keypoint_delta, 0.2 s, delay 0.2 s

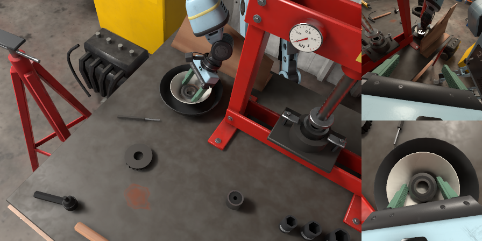R 47 913 709, -47 86 -18, -39 -2 92, 74. L 588 622 758, -82 57 -6, 0 11 99, 110. Camera 947, 1 84 54, 100 -1 0

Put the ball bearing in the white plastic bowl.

R503477500501500497498500505 L500500500
